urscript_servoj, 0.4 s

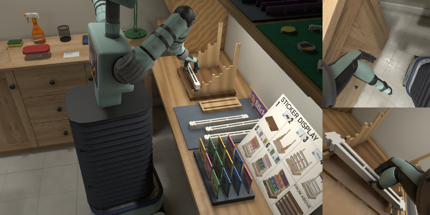R joints 132 15 -121 106 92 -61 147, 442 50 946, -1 1 -100, 99 -12 -1, 18, tips 13 24 105, 17 55 106, 3 55 106. L joints 28 107 -111 129 6 -28 166, 68 431 751, -24 -52 -82, -34 -74 58, 81, tips 13 10 103, 18 -89 104, 3 -90 105. Torso joints 252. Base. Camera -162 -1284 1844, 24 75 -62, 95 -32 -1
servoj([2.3124, 0.2633, -2.1161, 1.8454, 1.6078, -1.0690, 2.5716]) # right
rq_move(198) # right
set_thumb([0.013, 0.024, 0.105]) # right
set_index([0.017, 0.055, 0.106]) # right
set_middle([0.003, 0.055, 0.106]) # right
servoj([0.4886, 1.8680, -1.9319, 2.2571, 0.1044, -0.4905, 2.8891]) # left
rq_move(0) # left
set_thumb([0.013, 0.010, 0.103]) # left
set_index([0.018, -0.089, 0.104]) # left
set_middle([0.003, -0.090, 0.105]) # left
set_torso([0.252])
set_base([0.000, 0.000, 0.0000])

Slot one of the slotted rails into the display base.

servoj([2.1269, 0.3627, -1.9306, 1.8552, 1.5859, -1.3420, 2.5824]) # right
rq_move(246) # right
set_thumb([0.013, 0.034, 0.103]) # right
set_index([0.017, 0.050, 0.104]) # right
set_middle([0.003, 0.052, 0.106]) # right
servoj([0.4893, 1.8725, -1.9319, 2.2609, 0.1046, -0.4904, 2.8876]) # left
set_torso([0.251])
set_base([0.000, 0.000, -0.0001])
